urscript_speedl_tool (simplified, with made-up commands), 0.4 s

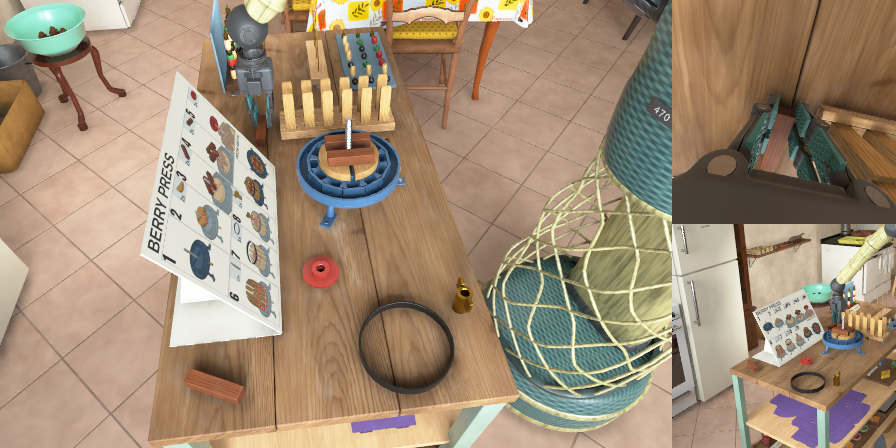R -195 698 931, -1 100 0, 100 1 5, 23. Base. Camera 726, -1 77 64, 100 1 0

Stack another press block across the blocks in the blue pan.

speedl(in_tool([-0.002, 0.004, -0.170, 0.00, 0.00, 0.00]), a=5)
rq_move(223)
set_base([0.000, 0.000, 0.000])
